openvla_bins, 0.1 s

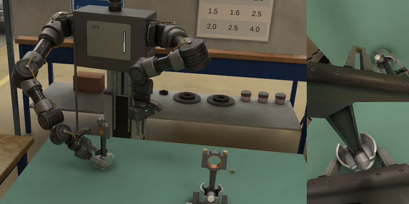R -215 239 1869, 79 51 35, 16 38 -91, 80. L -53 128 1873, -4 92 38, -70 24 -67, 13. Camera 969, 4 -92 -38

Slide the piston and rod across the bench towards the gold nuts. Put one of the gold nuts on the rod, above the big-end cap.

128 128 128 128 128 128 154 118 122 120 129 102 118 0
